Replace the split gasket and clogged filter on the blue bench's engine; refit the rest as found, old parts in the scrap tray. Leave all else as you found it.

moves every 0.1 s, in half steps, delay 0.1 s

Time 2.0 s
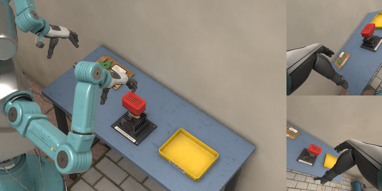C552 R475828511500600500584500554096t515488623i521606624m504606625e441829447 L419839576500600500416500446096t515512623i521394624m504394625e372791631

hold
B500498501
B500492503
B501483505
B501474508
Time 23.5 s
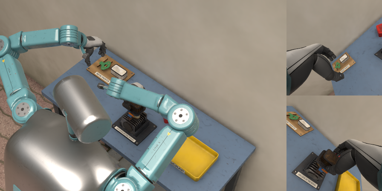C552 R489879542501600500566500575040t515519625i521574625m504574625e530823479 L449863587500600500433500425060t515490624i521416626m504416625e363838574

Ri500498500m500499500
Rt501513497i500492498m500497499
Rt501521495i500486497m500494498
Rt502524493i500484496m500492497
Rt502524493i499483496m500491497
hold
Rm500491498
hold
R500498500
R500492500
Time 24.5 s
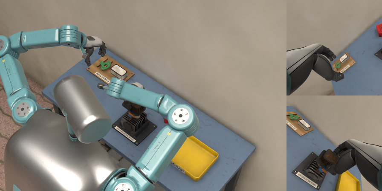C552 R489879542501600500566500575036t515522624i521572625m504573625e530823479 L449863587500600500433500425060t515490624i521416626m504416625e363838574

R500482500 L502498499t500496500i500502500m500503500
R500470500 L511488488500506500500t500490500i500508500m500508500
R503464498 L524478472500516500500t500487500i500511500m500512500
R520462487501498502500e515478473 L545476448500532500500t500488500i500512500m500512500
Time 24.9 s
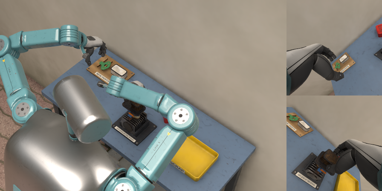C552 R489876542501600500566500575036t515522624i520572625m504573625e530821478 L450862586500600500432500426054t515487624i521418626m504419625e364837575

R541468472500496500500 L566482426500546500500t500501500i500502500m500501500
R571480452500492500500 L579492410500552500500t501489497i500508498m500503499
R594494436500490500500 L583504405500556500500t500499500i500503500m500502500e573484516
R606506428500488500500 L585512404499558498500t500497500i500505500m500504500e574486513
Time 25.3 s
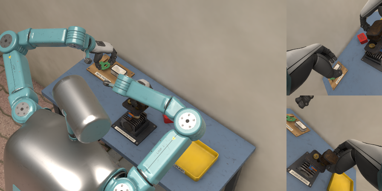C552 R500869535500600500563500578036t515522624i520572625m504573625e542819463 L464858569500600500411500454032t515476624i521430625m504427625e378832578

R606514425500488500500 L581522406499556498500t500500501m500504501
R606524428499488498500 L574536413499550498500t501490498i500507498m500503499
R606532428497488499500e548548371 L564548427500544500500t502473491i499517494m500509497
R604540429497488499500e533548371 L542550452500530500500t500498500i500502500m500501500
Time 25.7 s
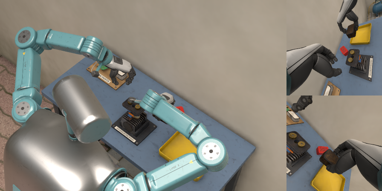C552 R523873519501600500555499583036t515522624i520572625m504573625e555828437 L481864550500600500400500492021t516470623i521436624m504432625e395833580

R600548430500488500500e517556372 L522544475499516498500t500492498i500505499m500504499
R593558434500490500500e507558382 L506526491t499515505i501489504m500496502
R588570441499490498500e497554396
R574586450499492498500
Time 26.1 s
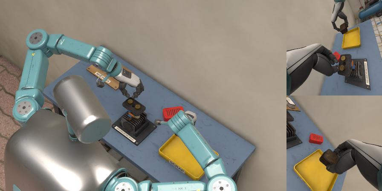C552 R541882506500600500549500587036t515522624i520572625m504573625e558837417 L485872545500600500400500503010t516463622i521440624m504436624e398836581

R558592461500494500500t501523494
R535578476500496500500
R514556488
R502530496
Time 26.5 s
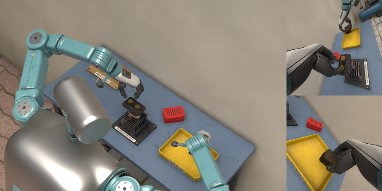C552 R554901497501600500544500590036t515522624i520572625m504572625e556848403 L485872545501600500400501503026t515473625i521433626m504432625e398836581

R500510500
hold
hold
hold
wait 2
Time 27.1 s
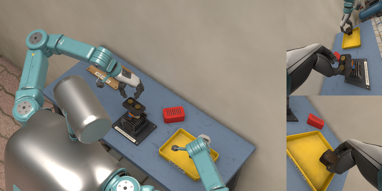C552 R554904497501600500544500590036t515522624i520572625m504572625e556848403 L485872545501600500400501502026t515473625i521433626m504432625e398836581

R501498502
hold
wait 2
R496518501
R493536500502498499500
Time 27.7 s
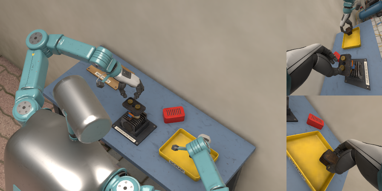C552 R554904497501600500544500590036t515522624i520572625m504572625e556849404 L485872545501600500400501502026t515473625i521433626m504432625e398836581

R493546500
R496546501
R497538499
R500524500
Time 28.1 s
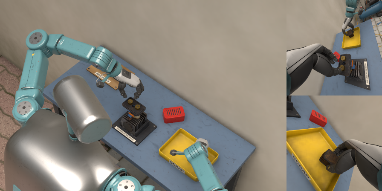C552 R553913497501600500543499590036t515522624i520572625m504572625e556852405 L485872545501600500400501502026t515473625i521433626m504432625e398836581

R500510500
R500504500
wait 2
Rt500512498i500492499m500495499
Rt501500500i500499500m500499500
Rt500499500i500501500m500501500
Rt500499500i500502500m500502500
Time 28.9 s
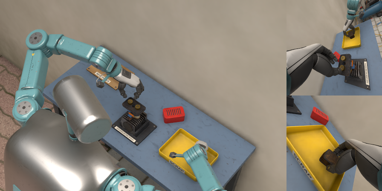C552 R553915498502600501543499590038t515520625i521573626m504573626e556852405 L485872545501600500400501502026t515473625i521433626m504432625e398836581

Rt500499500i500502500m500503500
Rt500498500i500503500m500503500
Rt500494500i500505500m500505500
Rt500495500m500503500
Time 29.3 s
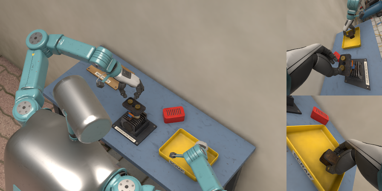C552 R553915497501600500543499590045t515517625i521577625m504577626e556852405 L485872545501600500400501502026t515473625i521433626m504432625e398836581

Rt500497500i500502500
hold
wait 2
L500502500500522500500
L499504498501562502500
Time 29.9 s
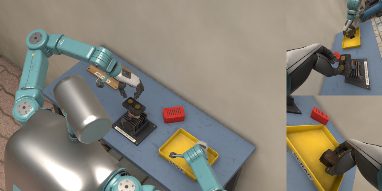C552 R553915497501600501543499590049t515514625i521579625m504579626e556852405 L485872545500600500400500508026t515473625i521433626m504432625e398837581

R500490500t500498500i500502500m500502500e499490503 L498506501500594500500
R500468500 L498508501500606500500
R500444500 L497510499500610500500
R500428500 L499512498500610500500e574526491
